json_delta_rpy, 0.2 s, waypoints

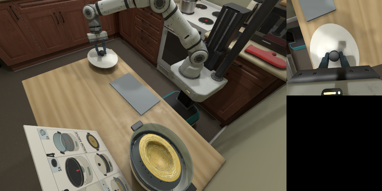R 575 -350 963, 5 31 -95, 99 -15 0, 33. Base. Camera 808 390 1499, -39 -47 -79, -82 57 7

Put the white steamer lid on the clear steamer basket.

{"arm": {"position": {"x": 0.1, "y": 0.0, "z": 4.5}, "grip": 0.00}, "base": {"forward": -0.1, "left": 0.0, "turn_left": 0.0}}
